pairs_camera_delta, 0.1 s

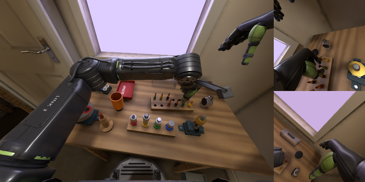R 358 -139 341, 0 70 72, 0 -72 70, 96, tips 15 -12 123, 21 106 124, 4 106 125, -13 107 122, -28 104 102. L 230 39 426, 0 71 71, -79 43 -43, 9, tips 15 -29 125, 15 -64 126, 7 -44 75, -9 -40 66, -21 -39 60. Camera 412, 0 -70 -72

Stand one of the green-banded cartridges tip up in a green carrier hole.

R: position x=+0 y=+0 z=+0 rotation rx=+0.0 ry=+0.0 rz=+0.0 | L: position x=+0 y=+15 z=+16 thumb thumb_x=+0 thumb_y=+0 thumb_z=+0 index index_x=+0 index_y=+0 index_z=+0 middle middle_x=+0 middle_y=+0 middle_z=+0 ring ring_x=+0 ring_y=+0 ring_z=+0 little little_x=+0 little_y=+0 little_z=+0
